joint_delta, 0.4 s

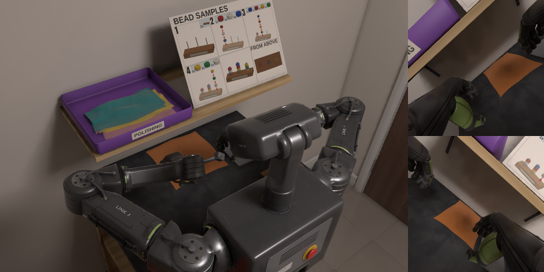R joints 94 63 -95 140 44 -74 79, 423 -180 180, 17 4 -98, 98 10 17, 42, tips 15 19 125, 21 75 126, 4 76 126, -13 76 122, -28 78 109. L joints 96 26 -97 130 -136 91 -80, 422 23 181, 19 -2 -98, -98 10 -19, 42, tips 15 -18 125, 21 -75 125, 4 -75 125, -13 -76 121, -28 -78 109. Torso joints 400. Base. Camera -353 470 1119, 62 -44 -65, -57 -82 2

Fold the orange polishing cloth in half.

R405535447407356641484508t501495500i500505500m500504500r500505500l501505500 L424426432373381440516508t500505500i500495500m500495500r500495500l500496500 T499 B500500500
